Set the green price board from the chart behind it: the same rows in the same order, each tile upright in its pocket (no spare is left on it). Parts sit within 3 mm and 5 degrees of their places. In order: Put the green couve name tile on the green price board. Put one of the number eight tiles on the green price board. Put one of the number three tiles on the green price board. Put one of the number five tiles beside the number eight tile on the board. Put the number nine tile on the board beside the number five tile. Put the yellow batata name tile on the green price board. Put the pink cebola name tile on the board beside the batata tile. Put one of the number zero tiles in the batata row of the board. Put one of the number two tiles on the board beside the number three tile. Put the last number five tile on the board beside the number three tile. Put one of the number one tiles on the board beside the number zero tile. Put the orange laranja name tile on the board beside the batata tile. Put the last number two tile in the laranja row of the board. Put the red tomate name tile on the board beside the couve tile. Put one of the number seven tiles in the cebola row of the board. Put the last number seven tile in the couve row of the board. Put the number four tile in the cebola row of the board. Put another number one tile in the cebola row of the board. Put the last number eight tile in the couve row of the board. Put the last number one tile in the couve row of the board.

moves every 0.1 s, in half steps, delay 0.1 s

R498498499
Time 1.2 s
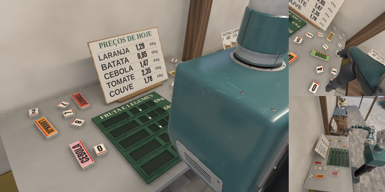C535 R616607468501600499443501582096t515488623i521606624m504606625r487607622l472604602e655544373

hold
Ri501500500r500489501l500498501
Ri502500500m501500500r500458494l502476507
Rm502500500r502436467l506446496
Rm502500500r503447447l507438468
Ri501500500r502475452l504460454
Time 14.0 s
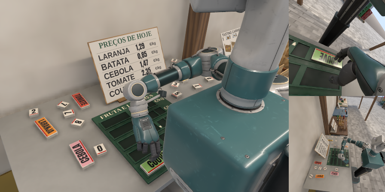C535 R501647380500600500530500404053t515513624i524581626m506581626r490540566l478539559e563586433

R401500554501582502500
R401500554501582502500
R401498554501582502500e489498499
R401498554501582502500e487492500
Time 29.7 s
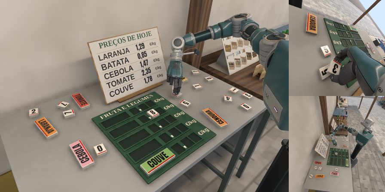C535 R542648474500600500498500400041t514518624i524574625m506575625r490541558l479540553e612574509

R481496353500456500500e405520489
R485500352500456500500m500494499e394524479
R485500352500454500500r499501499e385524470
R486500354498456501500e377520457
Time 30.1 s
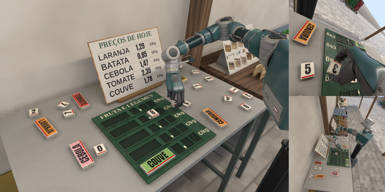C535 R538648444500600500531500405041t514518624i524574625m506575625r490542557l478541551e590578505

R486502360498458501500i499494499r500501499
R487504381500464500500
R490508403500470500500
R495512435498480501500
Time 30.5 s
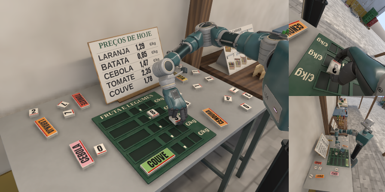C535 R535649417501600500556500417042t514518624i523575625m506575625r490543556l478541551e567582493

R498514459498488501500
R501510481
hold
R501498498501500502500
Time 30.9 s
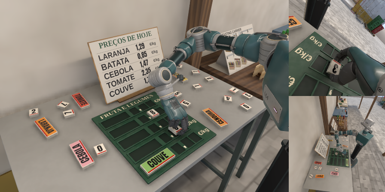C535 R534651410501600500562499422042t514518624i523575625m506575625r490543556l478541551e563585490

hold
hold
R502502499
R501502502
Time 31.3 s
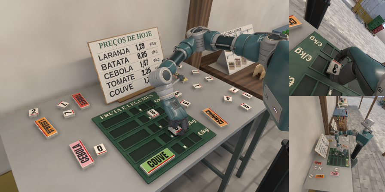C535 R534651410500600500563500422042t514518624i523575625m506575625r490543556l478541551e563584490

R501506504
R502508501
R502512499
R502514499t501509499i500495500m500495499
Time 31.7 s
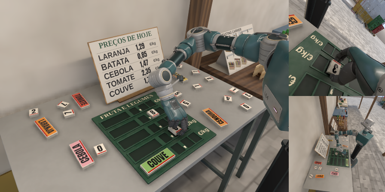C535 R534652411500600500563500422042t514518624i523575625m506575625r490543556l478541551e563585490

R502514499t500503500i500498500m500498500e497500497
R501510498t500499500i500501500m500501500
Rt500499500
Rt500499500i500502500m500502500
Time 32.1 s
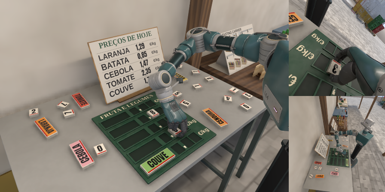C535 R534655411500600500563500422044t515517625i524576626m507576626r490543556l478541551e563585489

Rt500498500i500503500m500503500
Rt500495500i500505500m500505500r500499501l500499501
Rt500496500i500504500r500497503
Rt500498500r500498506l500499504
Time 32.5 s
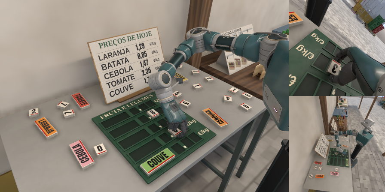C535 R534655411500600500563500422051t514513625i524579626m507580626r490542556l478541551e563585489

R502496499r500499504l501499504
R502484499r500500503l501499506
R504472499r500500502
R506470507500498500500t501500500r500500502l500499504
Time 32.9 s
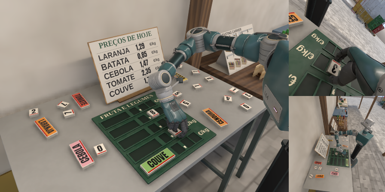C535 R534653411500600500563500422054t514512625i524581626m507581626r490540561l479539556e563584490

R510474518r500500502l500500502
R516482539500496500500r500500502
R524490560500492500500r500500502
R533496582502490499500r500500502
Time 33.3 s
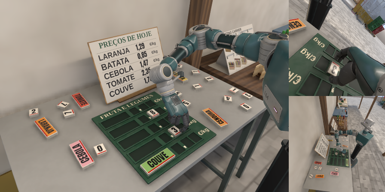C535 R536648417500600500564500424054t515512625i524581626m507581626r490540564l478539559e569582495

R537498597502488499500e571482543
R540500607502488499500e577478542
R543500608500486500500e580480537
R543502608500486500500
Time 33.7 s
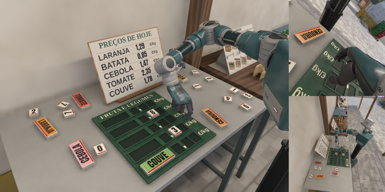C535 R544648438500600500570500429054t515512625i524581626m507581626r490540566l479539559e585578503

R540504605502488499500
R536508592502490499500
R528512573501492498500
R519518549502494499500
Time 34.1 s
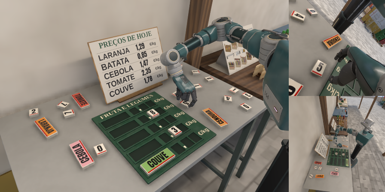C535 R552649458499600499576500435054t515512625i524581626m507581626r490540566l479539559e598576507

R510520528502496499500
R505514511
hold
R501500498
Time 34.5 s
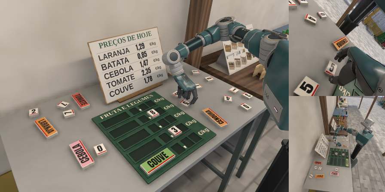C535 R554653464500600499578500437054t515512625i524581626m507581626r490540566l479539559e600577508

hold
R503500497
R503506497
R504512499500498500500
R502518499
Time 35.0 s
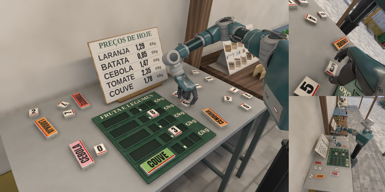C535 R554654464500600500578500437054t515512625i524581626m507581626r490540566l479539559e600577508

R501522498t500503500i500497500m500497500
R501520498t500505500i500495500m500495500
R503512497m500494500
R504504499t500505500i500495500m500494500
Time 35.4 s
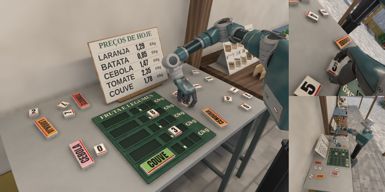C535 R554658464500600499578500438047t515515625i524577626m506578626r490540566l479539559e599578507

Rt500504500i500496500
R501500498t500505499m500498499
Rt500511498i500496499m500496498r500500497l500500498
R501496498t501515497i499494499m500494498l501500497
R501476498
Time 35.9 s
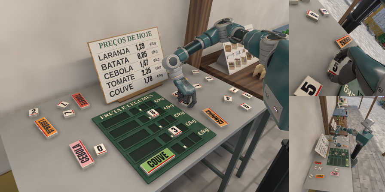C535 R554658464500600499578500438042t515518624i524575626m507575625r490540564l478539558e599578507

R501456498t501515497i499492498m499492498r500500497l501501497
R498452494500506500500
R494462487502516499500t501514498r500500497l500500498
R483474478500532500500i500492499r500500497l500500498
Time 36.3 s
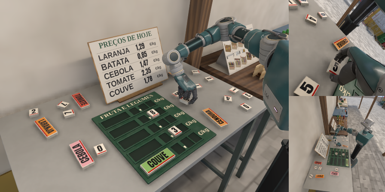C535 R554650463500600499576500435041t515518624i523575625m506575625r490540561l479540555e601576508

R474484468500548500500
R463492461500566500500e507492502
R455496455500578500500r499501498l500501498
R449498455499584502500
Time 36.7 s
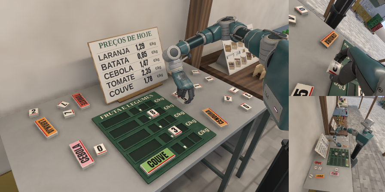C535 R547648457501600500547500412041t515518624i524574625m506574625r491540558l479540553e602575508

R446500458499588502500
R445498464499590502500i499493499r500501499l500501499
R445498468499590502500
R448498474499586502500
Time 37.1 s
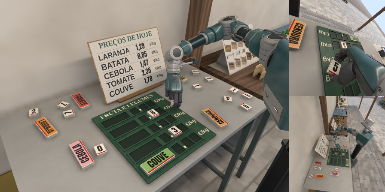C535 R536648449501600500486500401041t515518624i524574625m506574625r490541557l478541551e604575508

R451498477499584502500t501514498m500494499r500502499
R458498483499578502500
R465498487499572502500e496496499
R470498490501570502500t501513498
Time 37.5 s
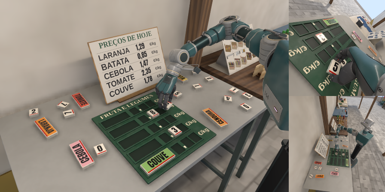C535 R526648446501600500434500425041t515518624i524574625m506575625r490543556l478542551e604575508

R471498494501570502500
R474500495500572500500i499493499
R477498499500576500500t501512498
R481498499501584502500
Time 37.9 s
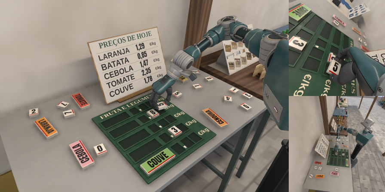C535 R520648445501600500406501466041t515518624i523574625m506575625r490543556l478542551e600577508

R486498502499590502500
R492498500499590502500
R502500499500588500500
R508502500502588499500e429528471
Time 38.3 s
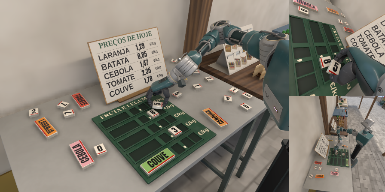C535 R517648446499600499404500527042t515518624i523574625m506574625r490543556l478542551e589583504

R514504498501578498500
R515508495501564498500
R515512495501546498500
R512514497502530499500
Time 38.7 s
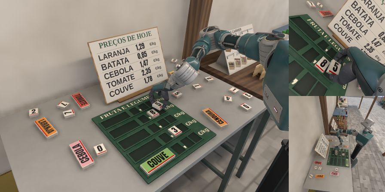C535 R519649446499600499429500571042t515518624i523574625m506574625r490543556l478542551e578588499

R508510498502516499500
hold
hold
hold
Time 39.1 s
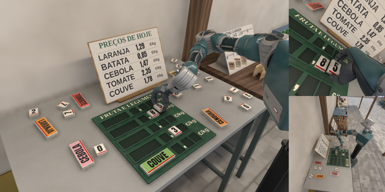C535 R520650446500600500437500577042t515518624i523574625m506574625r490543556l478542551e577590497

R504502501
R505504503
R505506503
R504508501500502500500
R502514499
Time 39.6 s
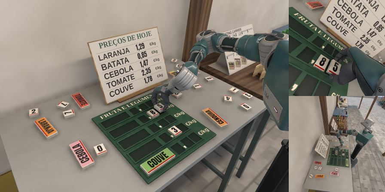C535 R521652447500600500437500577042t515518624i523574625m506574625r490543556l478542551e577590498

R501516498t500509499i500495500m500495499
R501514498t500503500i500498500m500498500
R504510499t500499500i500501500m500501500
Rt500499500
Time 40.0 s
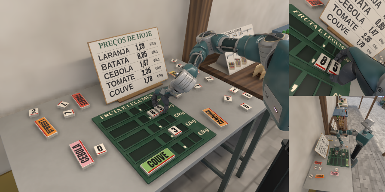C535 R521655447500600500437500578043t515517625i523575626m506575626r490543556l478542551e577592497

Rt500499500i500502500m500502500
R501500498t500498500i500503500m500503500
Rt500496500i500505500m500505500r500499501l500499501
Rr500499502
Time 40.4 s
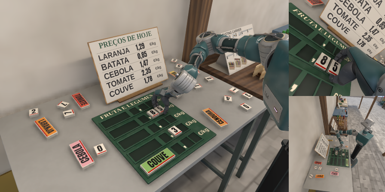C535 R521655447500600500437500578047t515515625i523577626m506577626r490543556l478542551e577592497

Rt500498500r500498506l501498505
Rr500499504l500499503
R501488498r500497505l501499506
R502474499r500498504
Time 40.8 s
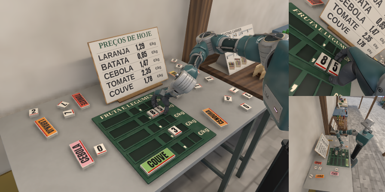C535 R521655447500600500437500578054t515512625i523581626m506581626r490541561l478540555e577592497

R504468505l501499504
R509472516500504500500l500500502e515474514
R517480537500508500500r500501501l500500501e533476521
R525486557500514500500r500501501e555476532
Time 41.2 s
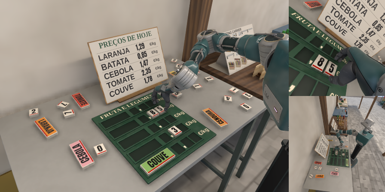C535 R522650449500600500439500579054t515512625i523581626m506581626r490539564l479539559e581587500

R537494583500520500500r500501501e577474535
R547496603500522500500r500501501e597462538
R556500613500524500500
R562500617500524500500
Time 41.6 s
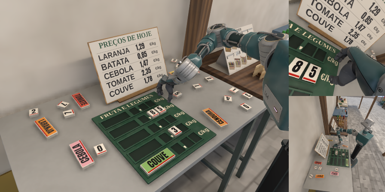C535 R530648468500600500450500587054t515512625i523581626m506581626r490540566l479539559e599581507

R564500617500524500500
R564498619500524500500
R564498617500524500500
R564498617500524500500
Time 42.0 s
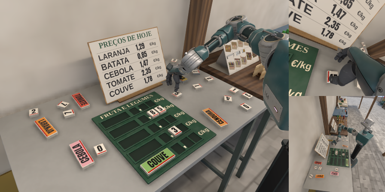C535 R543649493500600500466500594054t515512625i523581626m506581626r490540566l479539559e621571509

R564498619502524499500
R564498619502524499500
R563500619500526500500e559472487
R559498620500526500500e550484487
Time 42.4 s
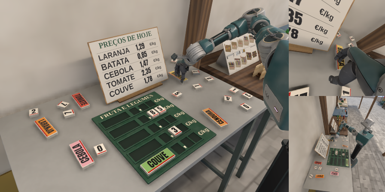C535 R556649517500600500482500598054t515512625i523581626m506581626r490540566l479539559e635564507

R553498622500528500500
R547498624502530499500
R533500626502534499500
R516502625502536499500
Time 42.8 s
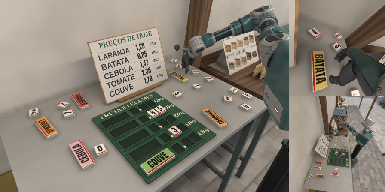C535 R566648543500600499503501600054t515512625i523581626m506581626r490540566l479539559e639563506

R490506605500536500500
R468508581502534499500
R460512549502524499500
R468516524502516499500
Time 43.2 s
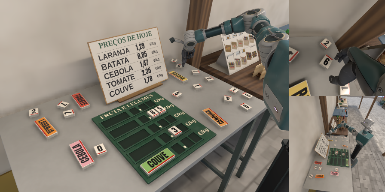C535 R564650564500600499528501596054t515512625i523581626m506581626r490540566l479539559e626569509

R481512506
R493506498
hold
hold
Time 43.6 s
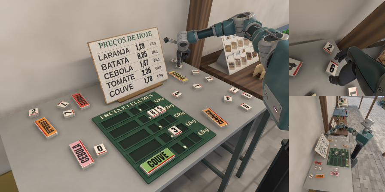C535 R560653566500600500532500595054t515512625i523581626m506581626r490540566l479539559e622571509

R502500499
R502502501
R502506501
R502512499
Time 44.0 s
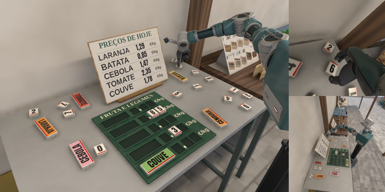C535 R560653567500600500532500595054t515512625i523581626m506581626r490540566l479539559e622571509

R502518499
R501520498t500503500i500497500m500497500
R501516498t500505500i500495500m500495500
R501510498m500494500
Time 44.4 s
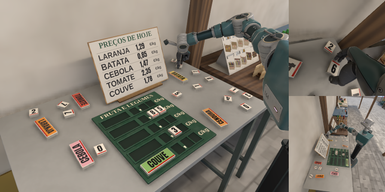C535 R560657567500600500532500595051t515513625i523580626m506580626r490540566l479539559e620572509

R501504498t500505500i500495500m500494500
Rt500501500i500499500m500499500
Rt500505499i500497499m500498499
Rt500511498i500496499m500496498r500500497l500500497
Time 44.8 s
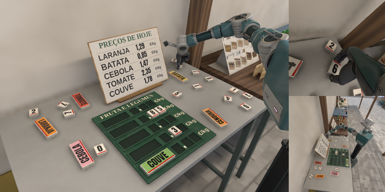C535 R560658567500600500532500595043t515517625i523575625m506575625r490540566l479539559e620573509

R503496497t501515497i500493499m500493498l501500497
R503476497
R503456497501498502500t501514498i499492499m500492498r500500497l501501498
R505452494501492502500l500500498
R509460487500484500500r500500497l500500498
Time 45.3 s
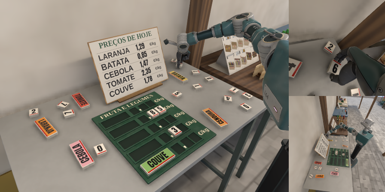C535 R560653567500600500531500595041t515519624i524575625m507575625r491540562l479540556e623570509

R514472477500470500500r500500497l500500498
R517482466500456500500
R521490452500438500500r499501497l500501498e569472486
R519496438500424500500
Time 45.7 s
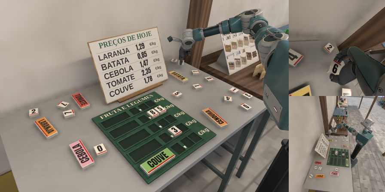C535 R563648562500600500507500600041t515518624i523574625m507574625r491540559l479540553e635565507

R514498427501418502500
R507500419500414500500i500493499r500501499l500501498
R498500411500414500500
R492500409500414500500
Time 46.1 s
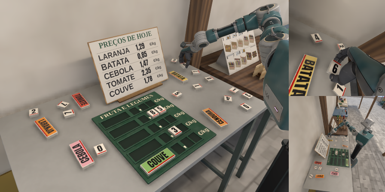C535 R565648547501600500450500587041t515518624i524574625m507574625r490541557l478541552e647557502

R485500406501416502500m499493499r500501499
R479498408501418502500e490458495
R477500417500428500500t501513498i499494499r500501499e475464501
R477500430500440500500m500494498e476482505
